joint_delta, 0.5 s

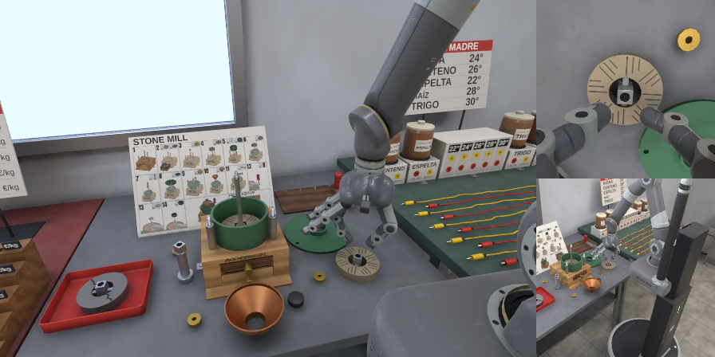R joints 10 21 16 133 -20 32 -52, 444 33 94, 0 0 -100, 51 86 0, 28, tips 0 -27 176, 30 124 158, 0 25 178, -30 125 157. Torso joints 769. Base. Camera -80 323 533, 89 -13 -44, -16 -99 -3

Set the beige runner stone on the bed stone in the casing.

R473559470499486434550501t500500500i500501499m500500500r500500500 B500500500
